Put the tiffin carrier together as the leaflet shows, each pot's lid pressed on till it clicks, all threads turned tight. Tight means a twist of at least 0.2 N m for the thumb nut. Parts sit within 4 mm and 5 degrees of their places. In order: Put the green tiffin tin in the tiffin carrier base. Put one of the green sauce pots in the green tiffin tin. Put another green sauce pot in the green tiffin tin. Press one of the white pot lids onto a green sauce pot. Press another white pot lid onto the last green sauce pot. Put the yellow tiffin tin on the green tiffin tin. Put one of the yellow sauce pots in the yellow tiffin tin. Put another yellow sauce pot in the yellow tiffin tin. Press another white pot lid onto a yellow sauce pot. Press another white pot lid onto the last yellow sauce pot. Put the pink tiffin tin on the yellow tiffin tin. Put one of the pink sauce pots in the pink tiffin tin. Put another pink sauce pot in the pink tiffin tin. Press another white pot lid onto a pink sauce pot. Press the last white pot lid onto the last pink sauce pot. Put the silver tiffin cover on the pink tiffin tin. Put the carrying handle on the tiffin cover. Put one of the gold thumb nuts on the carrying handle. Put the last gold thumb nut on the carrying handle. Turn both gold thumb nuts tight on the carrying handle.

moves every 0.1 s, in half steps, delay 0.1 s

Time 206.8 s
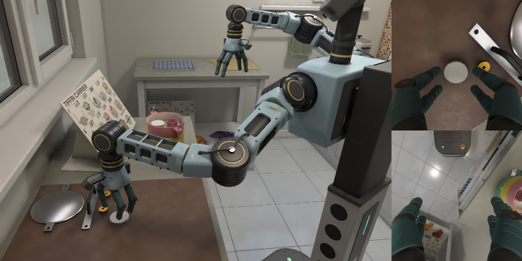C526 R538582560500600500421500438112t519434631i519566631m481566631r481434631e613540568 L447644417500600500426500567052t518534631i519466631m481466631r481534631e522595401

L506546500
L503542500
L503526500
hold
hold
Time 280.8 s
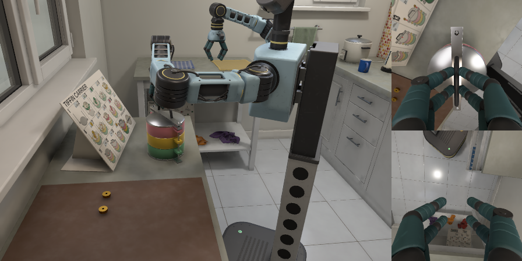C526 R525585635500600500403500474034t519475631i519525631m481525631r481475631e596554652 L470607523501600499582500557003t519509630i519490630m481490630r481509630e484567450

L502508499
hold
L502498499
hold
hold
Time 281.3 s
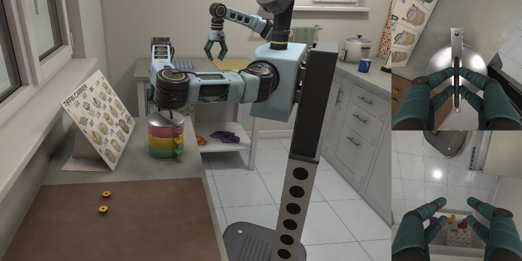C526 R525585635500600500403500474034t519475631i519525631m481525631r481475631e596554652 L469608523501600499582500557003t519509630i519490630m481491630r481509630e484567450

hold
L503498497
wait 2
L500498497
L499498496
L499498496500500497500
hold
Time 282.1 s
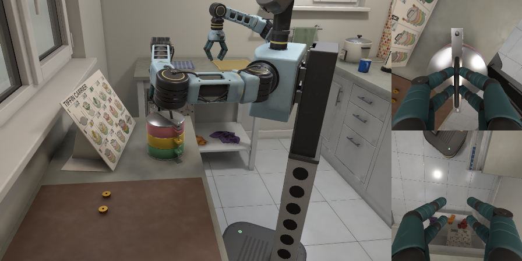C526 R525585635500600500403500474034t519475631i519525631m481525631r481475631e596554652 L469608523501600499582500557003t519509630i519490630m481491630r481509630e485567450

L502500496
L505500496
hold
L506500498
L504498499
hold
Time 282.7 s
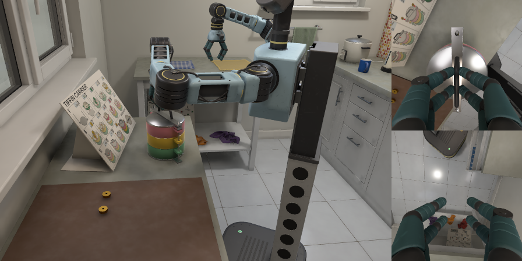C526 R525585635500600500403500474034t519475631i519525631m481525631r481475631e596554652 L469608523502600500582499557003t519509630i519490630m481491630r481509630e485567450

L503498500
L500500500t500478488i500535474m500535475
hold
L499500498
L500500497
L502500496
hold
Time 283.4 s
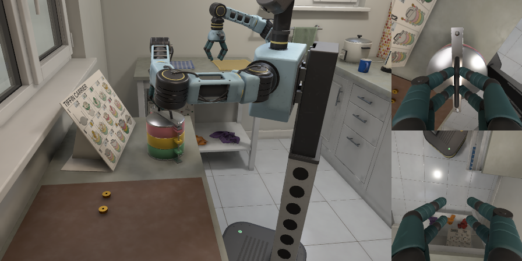C526 R525585635500600500403500474034t519475631i519525631m481525631r481475631e596554652 L469608523502600499582499557003t519509630i519490630m481491630r481509630e484567450

L503498497
hold
hold
Lt500480487i500527480m500530478r500470477
L502500499
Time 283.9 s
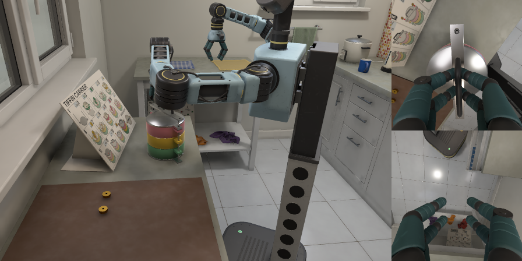C526 R525585635500600500403500474034t519475631i519525631m481525631r481475631e596554652 L469608523502600499582499557000t519505629i519497627m481496628r481504628e485567450

hold
Lt500500502i500497504m500500502r500500502
L502500499
Lt500499502i500499503m500501502r500499502
Lt500497499i500504499m500505498r500495498
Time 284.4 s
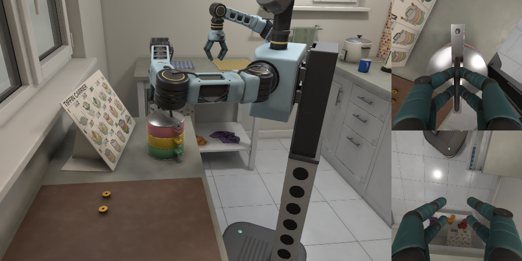C526 R525585635500600500403500474034t519475631i519525631m481525631r481475631e596554652 L469608523502600499582499557000t519507631i519493631m481493631r481507631e485567450

Lt500488493i500519489m500520488r500480488
L502500499t500479486i500531477m500532476r500468476
L502504499501500502500t500478485i500533474m500534473r500466473
L502510499r500467474
L503512500t500479486
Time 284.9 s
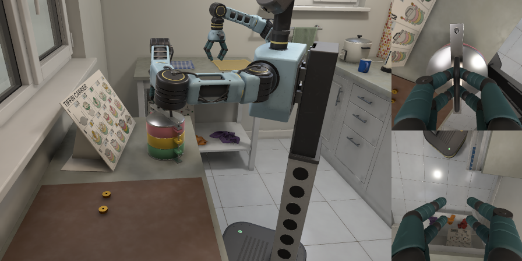C526 R525585635500600500403500474034t519475631i519525631m481525631r481475631e596554652 L469609523501600500582499557000t518503629i519496630m481497629r481504630e485568449

L503514500
L503514500
L502512499
hold
hold
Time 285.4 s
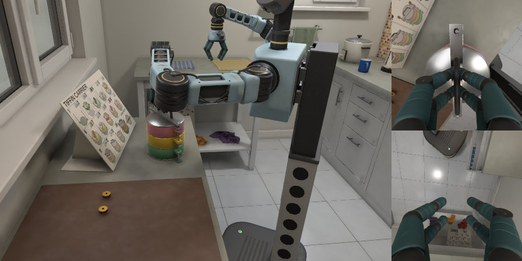C526 R525585635500600500403500474034t519475631i519525631m481525631r481475631e596554652 L469612523501600500582499557000t518504629i519495630m481496629r481505630e485569449

Li500533474m500533474
hold
Lr500465473
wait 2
Lt500483489i500529479m500528479r500470478
Lt500497496i500511492m500510492r500488491
Lt500512501i500490500m500490500r500509500
Lt500516502i500483501m500483501r500516501
Lm500485502r500515502
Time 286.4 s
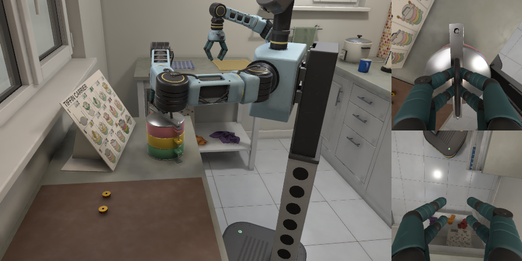C526 R525585635500600500403500474034t519475631i519525631m481525631r481475631e596554652 L469612523501600500582499557010t518514630i519488630m481488629r481512630e485569449

Li500491501
Li500497501m500497501r500504501
Lt500500501r500501500
Lt500499500
Li500501500r500499500
Lm500501500
hold
Lt500499500i500501500m500501500r500499500
Lt500501500i500499500m500499500r500501500
L505500496500498500500t500504500i500496500m500496500r500504500
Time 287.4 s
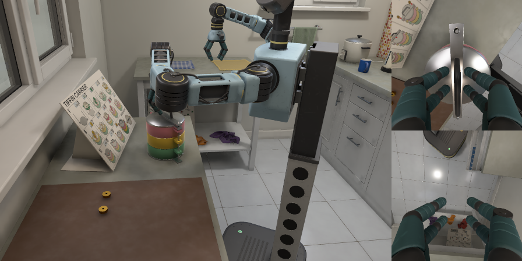C526 R525585635500600500403500474034t519475631i519525631m481525631r481475631e596554652 L469612523501600500582499557024t518520631i519480631m481480631r481520631e485569449

L509500492501496502500
L509500492500494503500
Li500499500
L503504497
L502514499
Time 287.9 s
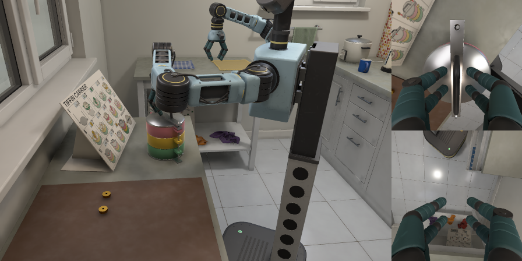C526 R525585635500600500403500474034t519475631i519525631m481525631r481475631e596554652 L470612522500600500581500559031t518524631i519476631m481476631r481524631e485569448

L502518499
L503518497
hold
L502506499
hold
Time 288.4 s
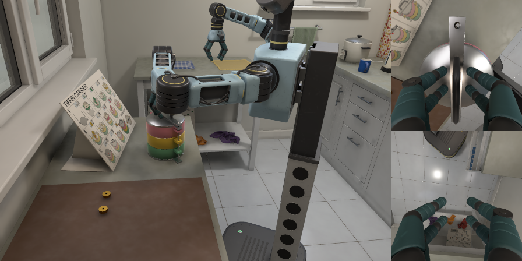C526 R525585635500600500403500474034t519475631i519525631m481525631r481475631e596554652 L471615522500600500581500559031t518524631i519476631m481476631r481524631e485570448

L502500499t500495500i500505500m500505500r500494500
hold
Li500505500m500505500
Lt500499500i500502499m500502499r500498499
Lt500494498i500510497m500510497r500490497
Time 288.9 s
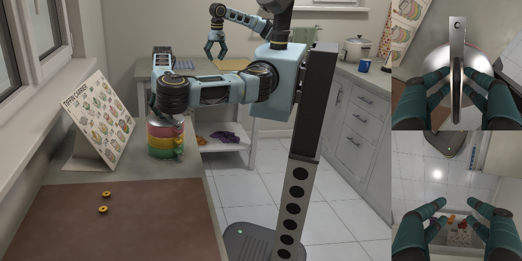C526 R525585635500600500403500474034t519475631i519525631m481525631r481475631e596554652 L470615522500600500581500559021t518519631i519482631m481481631r481518631e485570448

Lt500488496i500519493m500519493r500481493
Lt500484494i500524489m500525489r500475489
Lm500523489r500477489
Lt500487495i500520491m500521491r500479490
Lt500488495i500519491m500519491r500480491
Lt500489496i500518492m500518492r500482492
Li500517493m500517493
Lt500490496r500483493
hold
L503500497i500516493
hold
L504500499
L503498500
L501498502i500517492r500482492
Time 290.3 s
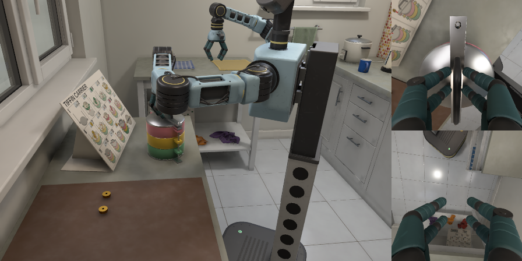C526 R525585635500600500403500474034t519475631i519525631m481525631r481475631e596554652 L471616522500600500581500559017t518517630i519484630m481484630r481516631e485570448

L498498501
hold
L499500498
L499500498i500518493m500518492r500481492
L499500496
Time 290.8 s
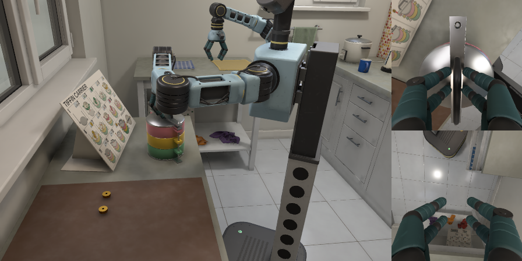C526 R525585634500600500403500474034t519475631i519525631m481525631r481475631e596554652 L470616522500600500581500559017t518516630i519484630m481484630r481516631e485570448

hold
L503500497
hold
L504500499
hold
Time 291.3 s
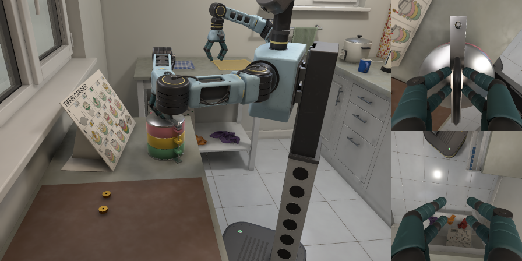C526 R525585635500600500403500474034t519475631i519525631m481525631r481475631e596554652 L470616522500600500581500559017t518517630i519484630m481483630r481516631e485570448

hold
L502500499
Lt500492497i500514494m500514494r500486494
Lt500497499i500505498m500505498r500495498
Lt500501500i500499500m500499500r500501500
Lt500503500i500497500m500497500r500503500
Lt500503500i500497500m500497500r500504500
hold
Li500498500m500498500r500503500
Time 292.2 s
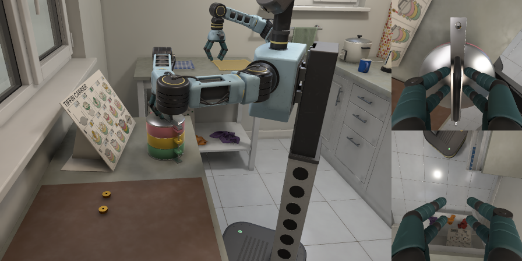C526 R525585635500600500403500474034t519475631i519525631m481525631r481475631e596554652 L470616522500600500581500559025t518520630i519480630m481479631r481521631e485570448

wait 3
L502490499
L502478499
L502462499t500501500i500499500
L502450499t500506500i500494500m500495500r500505500
L503440497t500506501
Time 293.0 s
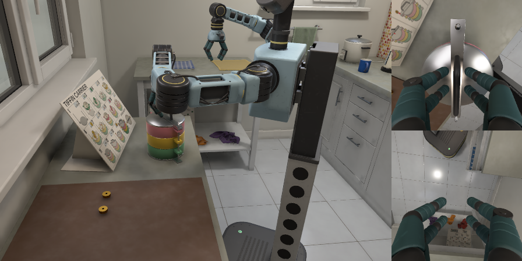C526 R525585635500600500403500474034t519475631i519525631m481525631r481475631e596554652 L470612522500600500581500559026t518521630i519479630m481478631r481522631e485568448

L499432490
L488434461500488500500m500498500
L473442431500474500500
L465462412502450499500
L467482411502432499500
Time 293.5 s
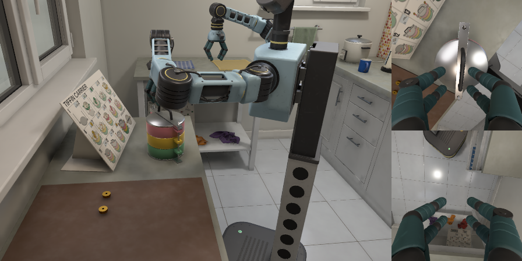C526 R525585635500600500403500474034t519475631i519525631m481525631r481475631e596554652 L467598513500600500572500569037t518527631i519473631m481474631r481526631e488565443

L471498422500420500500
L476506431498416501500
L477512438498416501500
L478516440498416501500
L479518441500416500500e527500470
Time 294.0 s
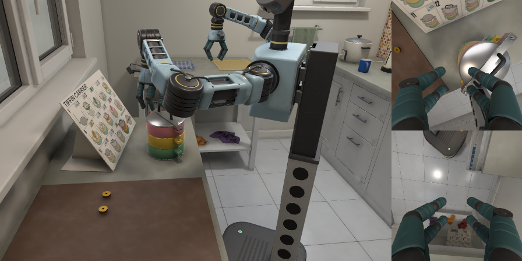C526 R525585635500600500403500474034t519475631i519525631m481525631r481475631e596554652 L461599499500600501525499597037t518527631i519473631m481474631r481526631e495566433

L479520441500416500500
L479522441500414500500
L479524441499414498500
L479526444499414498500
L479526444500416500500
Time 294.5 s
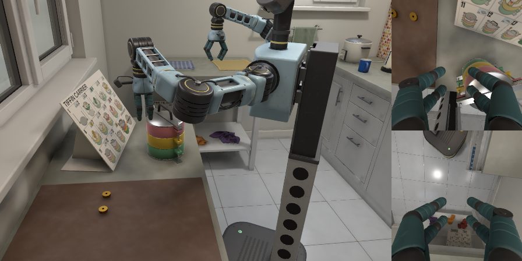C526 R525585634500600500403500474034t519475631i519525631m481525631r481475631e596554652 L456604487500600501463499593037t518527631i519473631m481474631r481526631e501568426

L479526444498416501500
L481524443498416501500
L479524444500416500500
L479524444500416500500
L479524444500416500500
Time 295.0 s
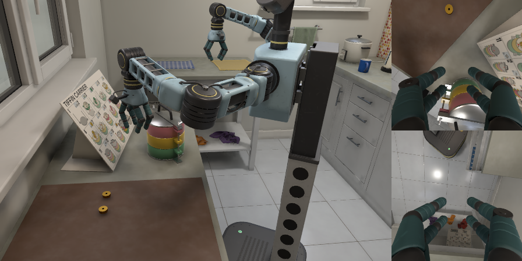C526 R525585634500600500403500474034t519475631i519525631m481525631r481475631e596554652 L450610474500600501412500547037t518527631i519473631m481474631r481526631e506569422

L479524444500416500500
L479526444498414501500
L479526444498414501500
L479526444499416498500
L481524443500416500500
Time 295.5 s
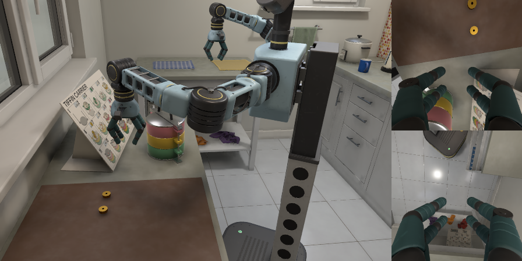C526 R525585634500600500403500474034t519475631i519525631m481525631r481475631e596554652 L446615463500600501400500491037t518527631i519473631m481474631r481526631e509570420

L481524443500416500500
L479524444498414501500
L479524444500414500500
L481524446500416500500
L481524446500416500500
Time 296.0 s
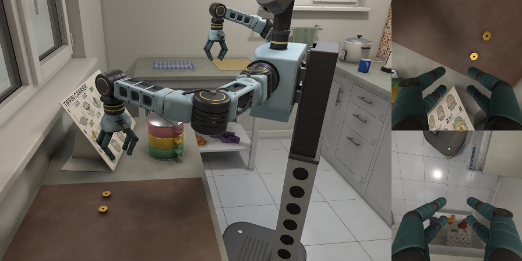C526 R525585634500600500403500474034t519475631i519525631m481525631r481475631e596554652 L441621451500600501425501434037t518527631i519473631m481474631r481526631e511571419

L481524446498416501500
L479526444498416501500
L479526444498416501500
L477530438500416500500
L475536433500418500500
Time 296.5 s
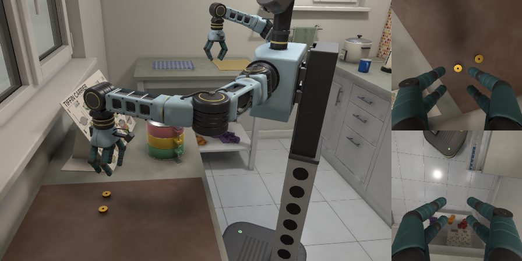C526 R525585634500600500403500474034t519475631i519525631m481525631r481475631e596554652 L436627439500600501478501402037t518527631i519473631m481474631r481526631e510572419

L474554425500432500500
L472570427498452501500e474510516
L481576443498474501500e474510516
L488566463
L497542484
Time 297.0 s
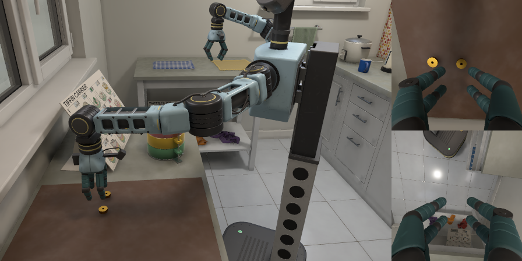C526 R525585634500600500403500474034t519475631i519525631m481525631r481475631e596554652 L430640425501600501519501402037t518527631i519473631m481474631r481526631e506574422

L499518496498500501500
hold
hold
hold
hold
hold
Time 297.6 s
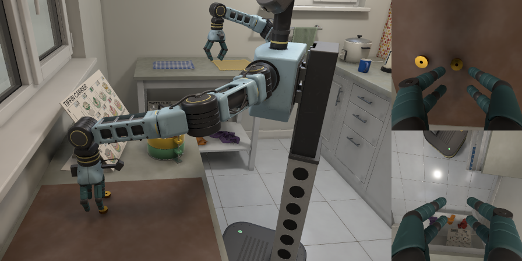C526 R525585634500600500403500474034t519475631i519525631m481525631r481475631e596554652 L429644423500600501519501402037t518527631i519473631m481474631r481526631e505574423

L504498502
hold
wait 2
L501516502
L500534503
L500544503
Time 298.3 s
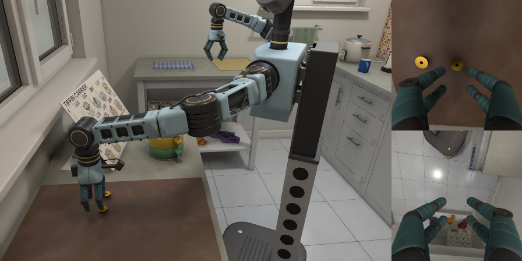C526 R525585634500600500403500474034t519475631i519525631m481525631r481475631e596554652 L430646424500600501519501402037t518527631i519473631m481474631r481526631e505575423

L501538502
L503524500
hold
hold
Lt500494500i500505500m500505500r500495500
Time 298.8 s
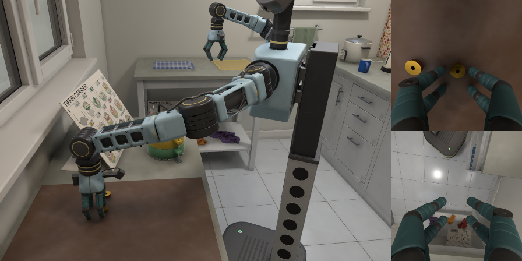C526 R525585634500600500403500474034t519475631i519525631m481525631r481475631e596554652 L429652424500600501519501402037t518527631i519473631m481474631r481526631e504576424

Lt500489500i500511500m500511500r500489500
Lt500495500i500505500m500505500r500495500
Lt500493497i500511497m500511497r500489497
Lt500485493i500523490m500523490r500478490
Lt500476489i500535482m500533482r500467482
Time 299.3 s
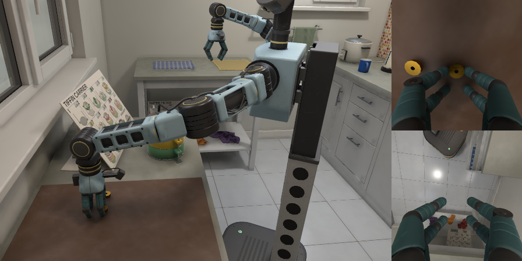C526 R525585634500600500403500474034t519475631i519525631m481525631r481475631e596554652 L429652424500600501519501402021t518518630i519481630m481485629r481515629e504576424

Lt500476489i500536479m500528483r500472483
Lt500476489i500536479m500521487r500478487
Lt500478490i500535481m500520488r500480488
Li500533482m500518489r500482489
Lt501480491i500532483m500518489r500483490
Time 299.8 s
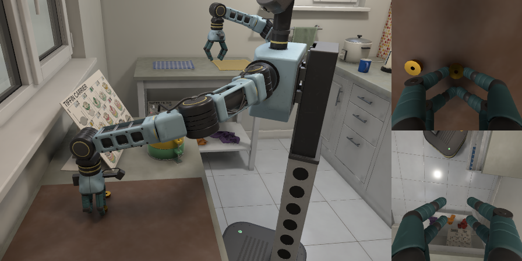C526 R525585634500600500403500474034t519475631i519525631m481525631r481475631e596554652 L429652424500600501519501402019t518516629i519482630m481495626r481505626e504576424

Lt501481492i500531484m500517490r500484491
Rt500501500i500499500m500499500r500501500 L503494500i500530485m500516491r500485491
Rt500505499i500494499m500494499r500506499 L503474500t500482493m500515492r500485492
Rt500501500i500499500m500500501r500500501 L504448505i500529486r500486492
Ri500499500m500500501r500501500 L507420520
